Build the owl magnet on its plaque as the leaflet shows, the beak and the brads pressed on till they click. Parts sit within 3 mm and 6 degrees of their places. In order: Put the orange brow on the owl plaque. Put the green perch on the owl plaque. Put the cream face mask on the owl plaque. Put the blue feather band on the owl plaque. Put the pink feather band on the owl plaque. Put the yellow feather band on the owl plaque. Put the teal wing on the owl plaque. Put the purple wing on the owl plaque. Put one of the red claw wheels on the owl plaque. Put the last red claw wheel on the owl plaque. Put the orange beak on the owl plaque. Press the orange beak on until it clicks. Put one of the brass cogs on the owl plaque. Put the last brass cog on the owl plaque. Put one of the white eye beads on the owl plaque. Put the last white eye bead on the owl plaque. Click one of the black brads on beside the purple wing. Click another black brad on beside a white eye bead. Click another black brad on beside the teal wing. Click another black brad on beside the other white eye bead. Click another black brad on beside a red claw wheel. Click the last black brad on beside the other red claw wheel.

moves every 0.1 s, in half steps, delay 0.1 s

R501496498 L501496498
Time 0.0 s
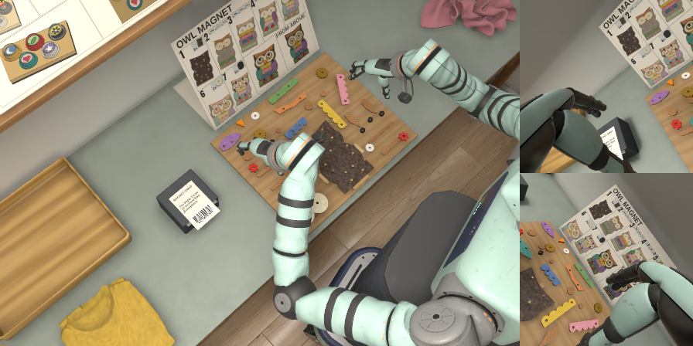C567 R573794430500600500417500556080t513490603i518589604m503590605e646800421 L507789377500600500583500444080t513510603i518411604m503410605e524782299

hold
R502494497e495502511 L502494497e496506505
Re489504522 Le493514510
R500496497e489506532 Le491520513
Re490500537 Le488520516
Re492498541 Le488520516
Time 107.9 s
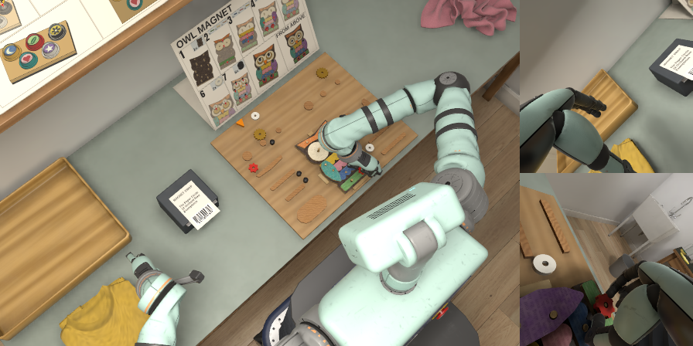C567 R577852396501600500593499462015t514519591i514558592m506537557e619785421 L447800313501600500567499426080t513510603i518411604m503410605e462759221

Rt499498500m500500503
Rt500499500m500500504
Rm500500504
hold
hold
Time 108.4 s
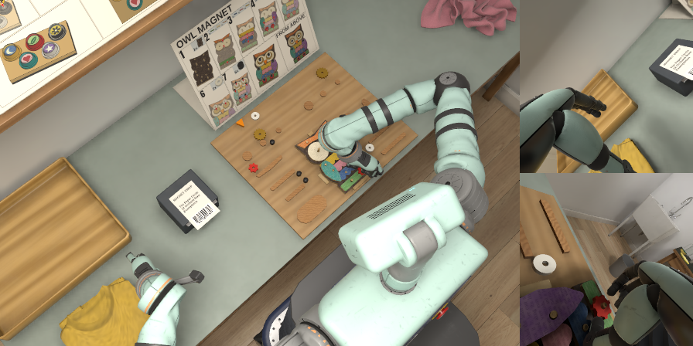C567 R577852396501600500593499462021t514516591i513563592m506536561e619785421 L447800313501600500567499426080t513510603i518411604m503410605e462759221

hold
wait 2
R502490501
R500478500500498500500t500499500
R486468499500494500500
R468464499500488500500
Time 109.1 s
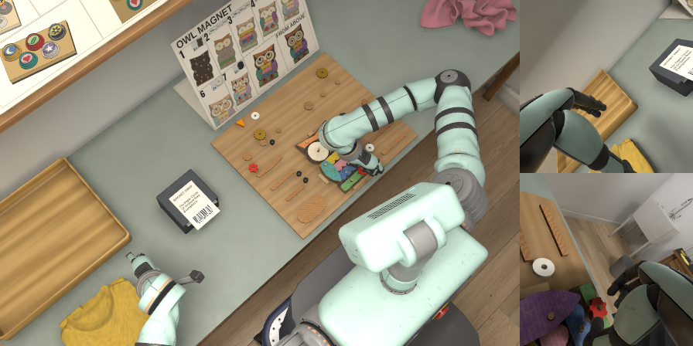C567 R576848397501600500593499464021t514516591i513563592m506536562e618782422 L447800313501600500567499426080t513510603i518411604m503410605e462759221

R443474500500478503500m500500501
R417488501500470503500
R404494502500466503500
R400496501500464503500e395494488
R399498503501462506500e394484482
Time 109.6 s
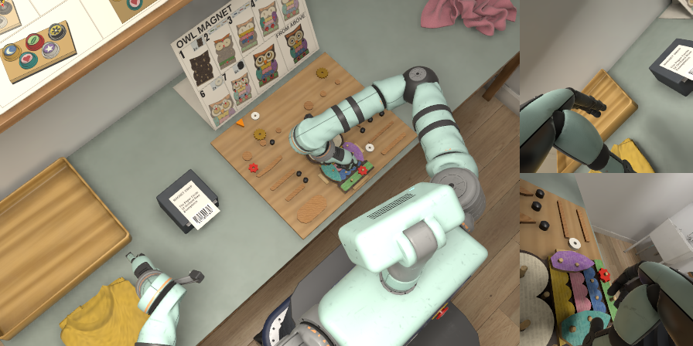C567 R553844397500600500600500492022t514515591i513563592m506536563e594781422 L447800313501600499567499426080t513510603i518411604m503410605e462759221

R399498503501462506500e403488476
R399496503501462506500e409492468
R398496504501462506500e416496463
R399498503501462506500e422500458
R402498502498462506500e429510455
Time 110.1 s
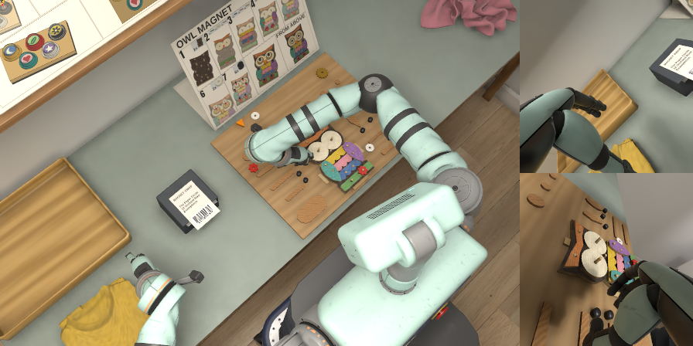C567 R527845398497600499597503524022t514515591i513563592m506536563e573778415 L447800313501600500567499426080t513510603i518411604m503410605e462759221

R409500505498464506500
R420506504501468506500
R439516502501476506500
R462526502499484504500
R482524501500490503500
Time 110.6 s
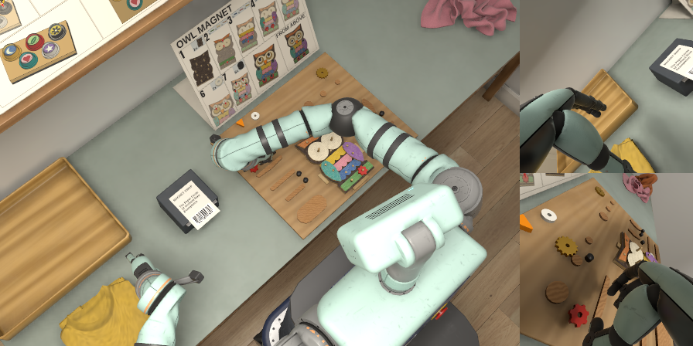C567 R504847399495600496586506550022t514515591i513563592m506536563e557784402 L447800313501600500567499426080t513510603i518411604m503410605e462759221

R494518501
hold
hold
hold
R503498500
hold
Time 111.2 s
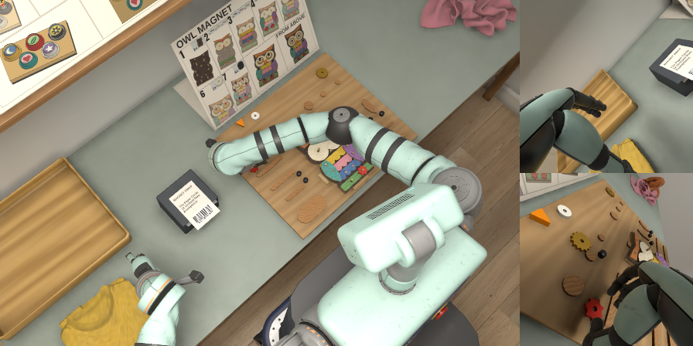C567 R502851399495600496585507553022t514515591i513563592m506536563e555789399 L447800313501600500567499426080t513510603i518411604m503410605e462759221

R504502501
R504508501500500503500
R504514501
R506518499
R504518498
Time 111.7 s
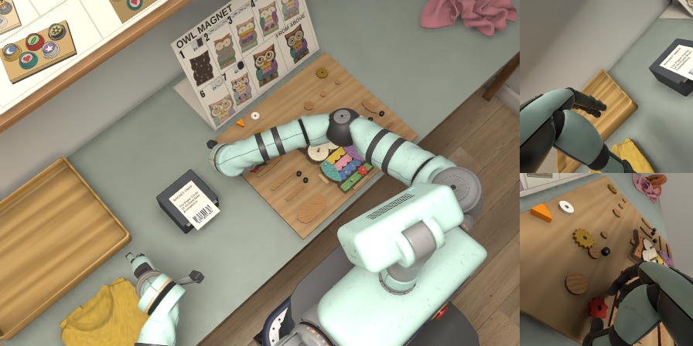C567 R503854399493600496585507553022t514515591i513563592m506536563e556791399 L447800313501600500567499426080t513510603i518411604m503410605e462759221

R503512500
Ri500501500
R503504500
hold
Rt500503500i500498501
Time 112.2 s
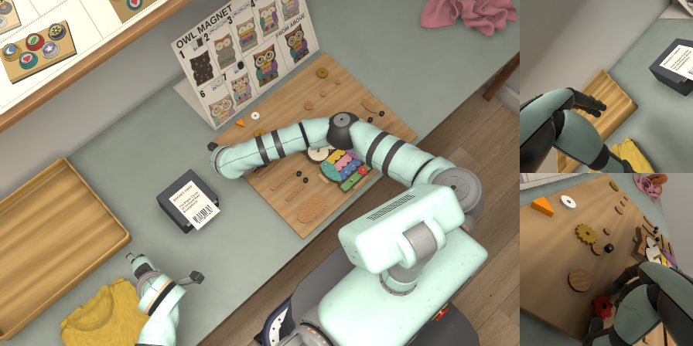C567 R503856399494600497585507553022t514515591i514563590m506536563e556793398 L447800313501600500567499426080t513510603i518411604m503410605e462759221

Rt500506500i500496502
hold
R500502500i500496501
Ri500495501
hold
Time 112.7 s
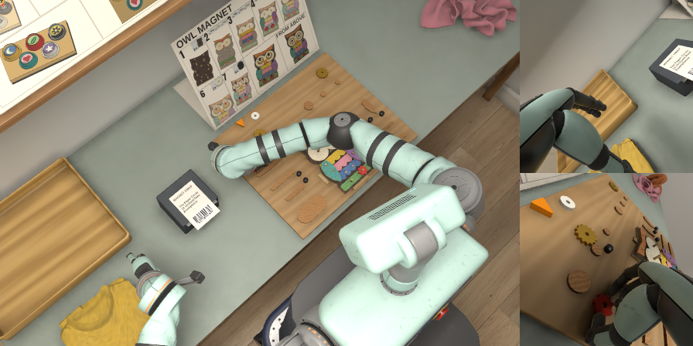C567 R503856399494600497585507553015t514521591i514561591m506536563e556793398 L447800313501600500567499426080t513510603i518411604m503410605e462759221

Rt501502500
Ri501495501
Rt501502500
Rt500498499i500499500
Rt499501498i500498499m500500498
Rm500500497
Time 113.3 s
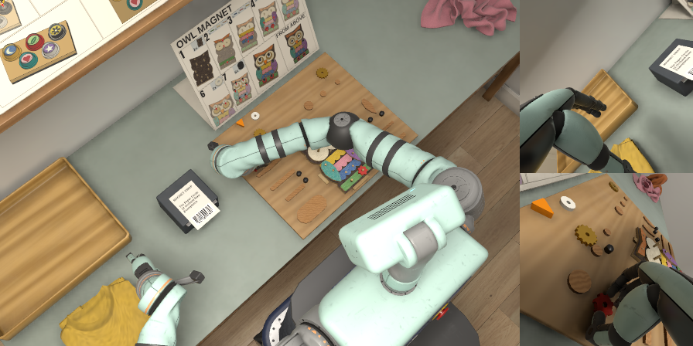C567 R503856400494600497585507553013t515522591i514558591m506536563e556793398 L447800313501600500567499426080t513510603i518411604m503410605e462759221

Ri500497500
R502494497t500501500m500500497
R502486497m500500497
R503478500t501502500i500497500
R508472499m500500498
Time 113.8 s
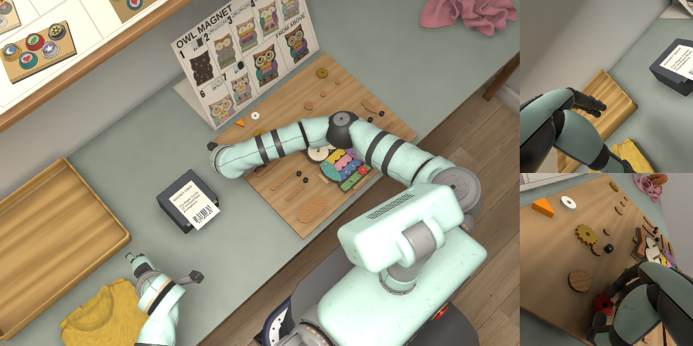C567 R503855399493600497584507553012t514522590i514557591m506537558e556792398 L447800313501600500567499426080t513510603i518411604m503410605e462759221

R524462498499504502500
R544454495499510502500t500503499
R570462489497516500500
R592476486496520502500i500497499
R604486487496524502500
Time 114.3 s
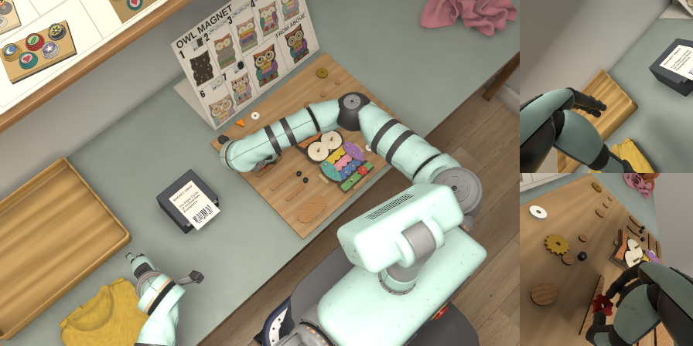C567 R512846398491600497588509547012t514522590i514557591m506537556e563783408 L447800313501600500567499426080t513510603i518411604m503410605e462759221

R608494485496526502500
R608498485496524502500
R606498484497524500500
R607498482497526500500
R606498484498524503500e589502521
